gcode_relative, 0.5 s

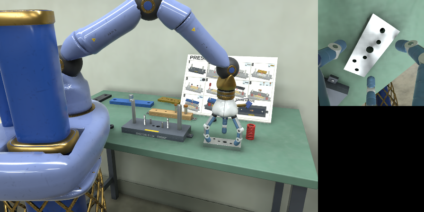R 55 -539 40, -1 0 -100, -96 29 1, 94, tips 0 -55 146, 47 27 147, -48 28 147. Base. Camera -790 -335 469, 94 3 -34, 2 -100 -3

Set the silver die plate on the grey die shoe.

G91 G1 X-1.7 Y2.6 Z-15.6 A0.3 B-0.4 C0.0 S94.0
